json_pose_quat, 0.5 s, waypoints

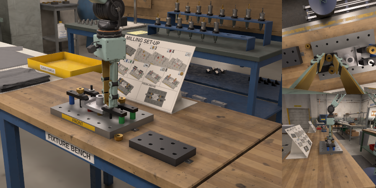R 809 -60 958, 0 0 -100, 34 94 0, 38. Camera -124 -1056 1436, 70 63 -32, 67 -74 1
{"arm": {"position": [0.809, -0.060, 0.958], "rotation": [0.000, -0.175, -0.985, 0.001], "gripper": 0.038}}

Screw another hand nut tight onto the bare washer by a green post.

{"arm": {"position": [0.809, -0.061, 0.958], "rotation": [0.000, -0.174, -0.985, 0.001], "gripper": 0.000}}
